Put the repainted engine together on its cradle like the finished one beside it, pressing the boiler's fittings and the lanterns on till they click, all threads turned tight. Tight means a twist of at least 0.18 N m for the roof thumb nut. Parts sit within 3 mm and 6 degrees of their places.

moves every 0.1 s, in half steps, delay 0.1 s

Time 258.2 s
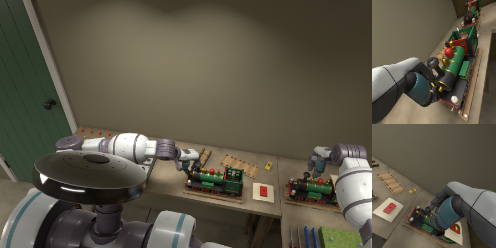C540 R640712428501600500521500598017t521539653i534577655m509577655e612663291 L508755464507600505421509439018t521461653i534423655m509423655e369713457

R481508507t500490500i500510500m500510500 L498428501500498500500e504458511
R478512508t500489500i500511500m500511500 L494404500500494500500e504444516
R474518510t500489500i500511500m500511500 L475392503498486501500e492438514
R470522511t500489500i500511500m500511500 L448398505496478501500e475442507
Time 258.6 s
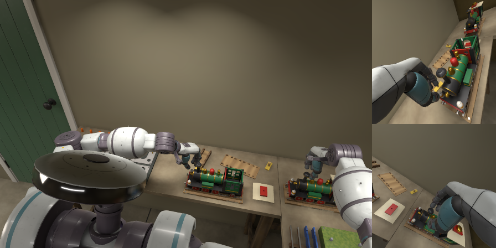C540 R637714429501600500521500598041t521527653i533589655m509589655e612663292 L507739464508600505423509437018t521461653i533423654m509423655e369704459

R465522515t500488500i500511500m500511500 L420410509496474501500e450446498
R459524516t500488500i500511500m500511500 L398432508497470503500e434458489
R455528517t500488500i500511500m500511500 L384454510495468504500e419468479
R455530517t500489500i500511500m500511500 L378466512495466504500e413472473
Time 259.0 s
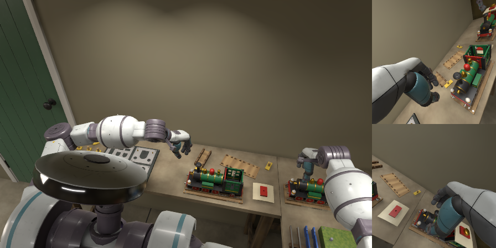C540 R629719432501600500521499598070t521513653i534603655m509603655e613665294 L491723466506600504437507423018t521461653i533423654m509423655e356695457

R456532519t500489500i500511500m500511500 L376478512495464504500e413478469
R456530519t500489500i500511500m500511500 L376480512496464506500e410480465
R456530519t500489500i500510500m500511500 L376482512496466506500e412480460
R456532519t500491500i500509500m500509500 L376482510498468505500e408478454
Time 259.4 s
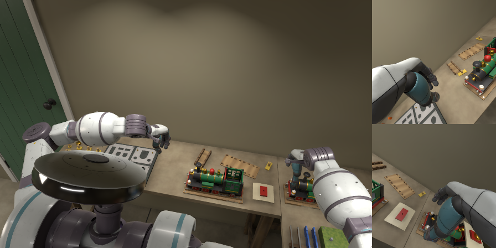C540 R620726436501600500521499598098t521499653i534618655m510617655e614668297 L466717468503600502457504410018t521461653i533423654m509423655e338691450

R458534518 L378484510498470505500
R457536516 L386486511497474503500
R459536516 L410492510497482503500
R459538516 L436498505499488503500
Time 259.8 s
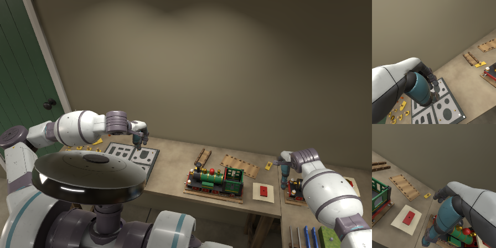C540 R611732440501600500521499598113t521492653i534625655m510624655e615672301 L442714470502600501475502403018t521461653i533423654m509423655e321688439

R465540515 L467498504
R467544515 L490500502499498503500
R469548514503500501500
R471548513
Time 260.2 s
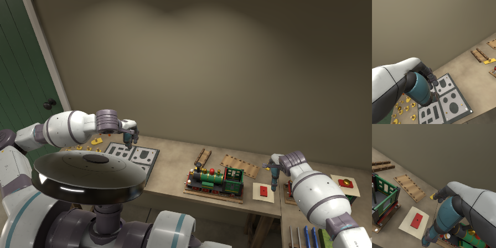C540 R604741443501600500521499598113t521492653i534625655m510624655e616677304 L436714470501600501479501402018t521461653i533423654m509423655e318688437

R474548510
R476548509
R483546506
R487544505
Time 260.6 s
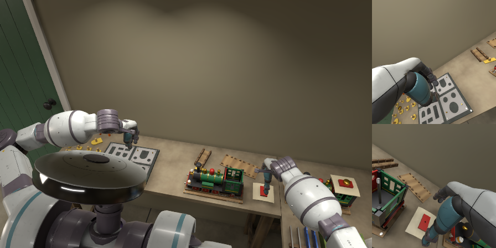C540 R599751445501600501521498598112t521492653i534625655m510624655e616682308 L436714470500600501479501402018t521461653i533423654m509423655e318688437

R493540503
R496534501
R498524501
R498518501
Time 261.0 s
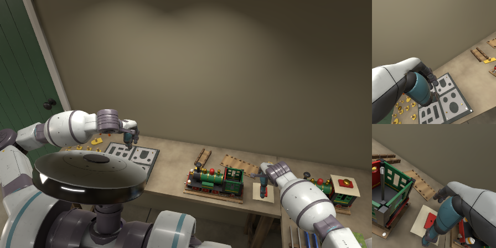C540 R597758446501600501521498598112t521492653i534625655m510624655e616684309 L436714470500600501479501402018t521461653i533423654m509423655e318688437

R498512501
R500508500
hold
hold
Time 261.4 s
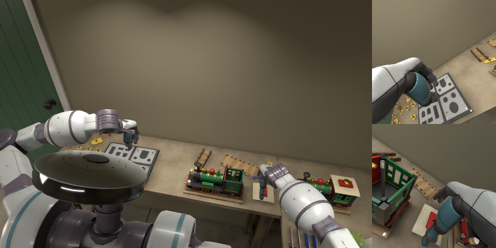C540 R597761446501600501521498598112t521492653i534625655m510624655e616685309 L436714470500600501479501402018t521461653i533423654m509423655e318688437

hold
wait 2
R499512498
R501524497
R501536497
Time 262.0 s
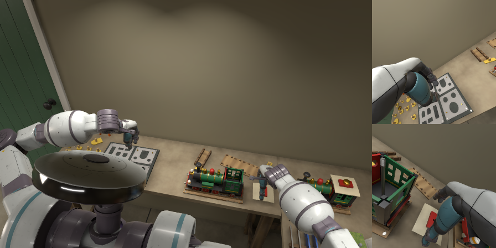C540 R597763446501600501521498598113t521492653i534625655m510624655e616686309 L436714470500600501479501402018t521461653i533423654m509423655e318688437

R500538500
R500538500
R500530500
R500520500
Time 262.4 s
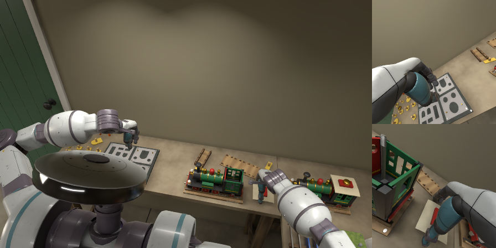C540 R597770446501600501521498598113t521492653i534625655m510624655e616688310 L436714470500600501479501402018t521461653i533423654m509423655e318688437

R500512500
R500506500
hold
hold
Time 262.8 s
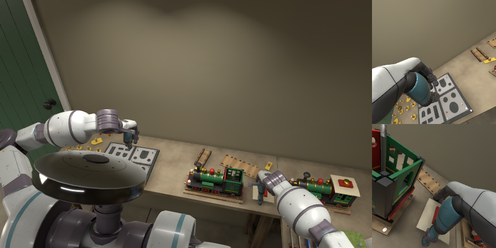C540 R597772446501600502521498598112t521492653i534625655m510624655e616689310 L436714470500600501479501402018t521461653i533423654m509423655e318688437

Rt501503501m499499500
Rt501510502i500496501m499495500
Rt501518503i499492502m499491500
Rt500520503i499491502m500490500
Rt500517501i500492501m500491500
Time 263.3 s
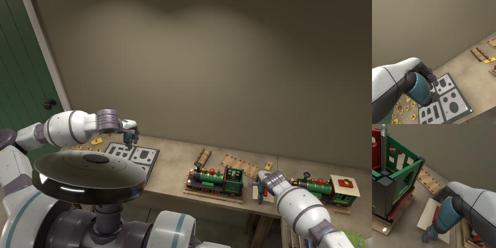C540 R597771446501600502521498598101t522499655i533621656m509620655e616689310 L436714470500600501479501402018t521461653i533423654m509423655e318688437

hold
Ri500493501
Rt500517501i499492501m500491500
Rt501518501
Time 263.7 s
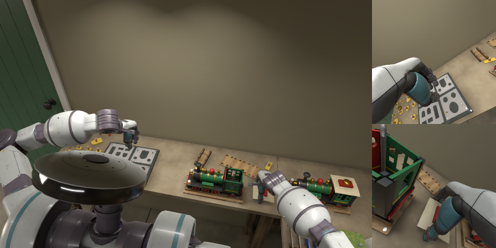C540 R597771446501600501521498598099t521500655i533620656m509620654e616689311 L436714470500600501479501402018t521461653i533423654m509423655e318688437

R500500500
R500482500500504500500
R501454502500512500500
R499418503500530500500
R494394502500548500500
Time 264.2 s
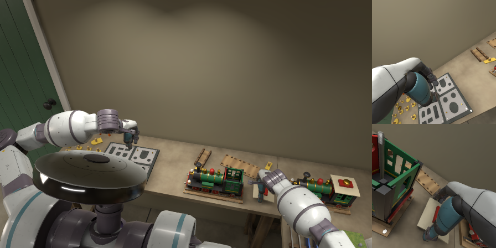C540 R598766446501600501526499596099t522501655i533620656m509620654e616687310 L436714470500600501479501402018t521461653i533423654m509423655e318688437

R488384502499562498500
R484384504499570498500
R478390504499574498500e500550573
R472396506497574499500e495560600
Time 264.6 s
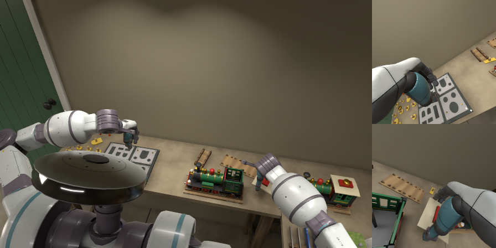C540 R595743446501600502565498576099t522501655i533620656m509620654e617691317 L436714470500600501479501402018t521461653i533423654m509423655e318688437

R460404508497572499500
R452420508497566499500
R455450506497546499500e484528604
R470476505497526497500e494490562
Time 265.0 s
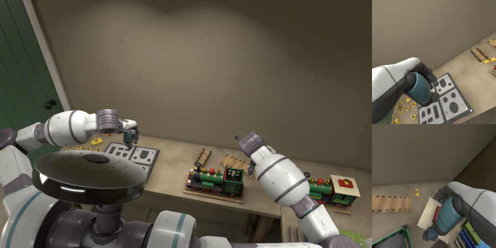C540 R587725447500600502593499536099t522501655i533620656m509620654e614702340 L436714470500600501479501402018t521461653i533423654m509423655e318688437

R477488502497516497500e500468539
R479490501497514499500e502454529
R481492501498514501500e504442522
R482492503498514501500e503436520
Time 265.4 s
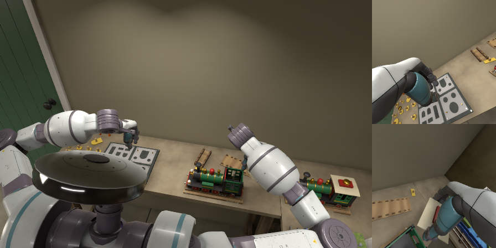C540 R582723447502600501597498524099t522501655i533620656m509620654e614693346 L436714470500600501479501402018t521461653i533423654m509423655e318688437

R480494503500514500500e503438518
R478492504500514500500t499517501i500491501m500490500e498436522 Le497492499
R475496503500516500500e495436527
R473498502500518500500e491436533 L500498500
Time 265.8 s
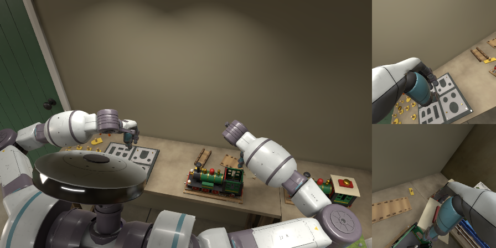C540 R578722448502600501599498514099t522500655i533620656m509619654e614680351 L436714470500600501479501402018t521461653i533423654m509423655e318687437

R471502502498518501500e488438537
R470500505498518501500e485440540
R458502507500524500500e481434552
R441510507500532500500e469432570 Le500502500
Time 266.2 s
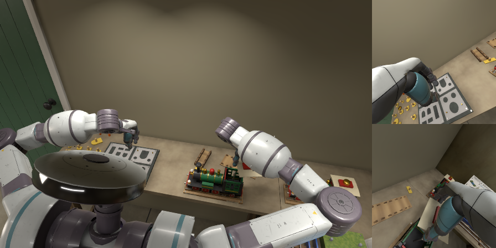C540 R572722449501600501600499501099t521500655i534619656m509619654e611667359 L436714470500600501479501402018t521461653i533423654m509423655e318687437

R443518507500530500500e466440568
R457526505498524501500e471456554
R475528501498516501500e481478535
R487518500e488484519
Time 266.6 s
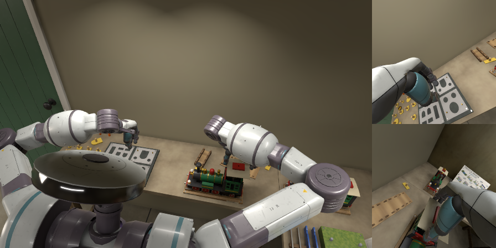C540 R562727450501600500598499481099t521500655i534619656m509619654e605658370 L436714470500600501479501402018t521461653i533423654m509423655e318687437

Rt501518501i500492501e494484507
R499502498e494480502
hold
hold
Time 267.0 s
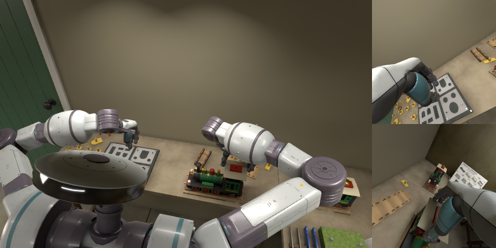C540 R561729450501600500598499480099t521500654i534620655m509619654e604655371 L436714470500600501479501402018t521461653i533423654m509423655e318687437

hold
hold
hold
hold
hold
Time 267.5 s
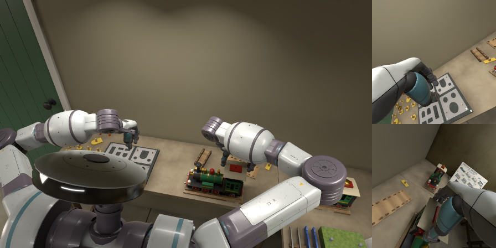C540 R561729450501600500598499480099t521500654i534620655m509619654e604655371 L436714470500600501479501402018t521461653i533423654m509423655e318687437

R499502503493500503500e493488509
R498504505484500504500e482470522
R498504505484500504500
R499504503
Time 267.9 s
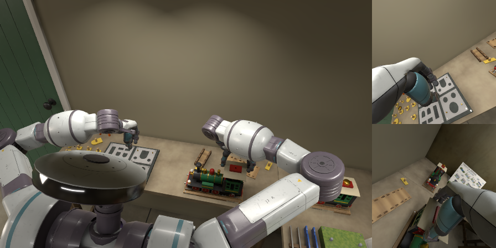C540 R560729450499600493598499480099t521500654i534620655m509619654e602651374 L436714470500600501479501402018t521461653i533423654m509423655e318687437

R502508499
R502508499
R499510498t502518501m499490500
R498512501
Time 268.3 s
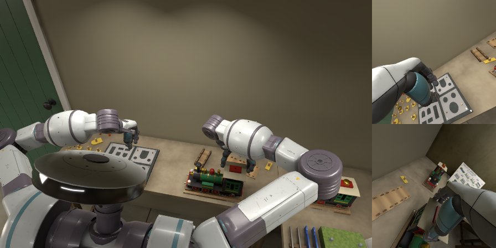C540 R561731450499600492598500480099t522500654i534620655m509619654e602652374 L436714470500600501479501402018t521461653i533423654m509423655e318687437

R498512501e497496503
R500510500e497498503
R500508500
R502510499
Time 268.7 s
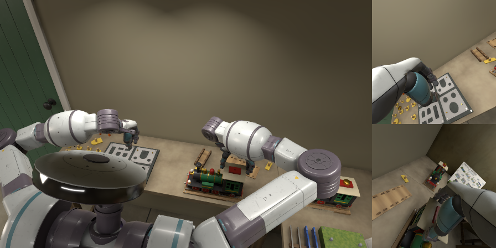C540 R560734450499600492598499480099t523500654i534620655m509619654e602652375 L436714470500600501479501402018t521461653i533423654m509423655e318687437

R502512499
R500512500
R500510500
R500510500
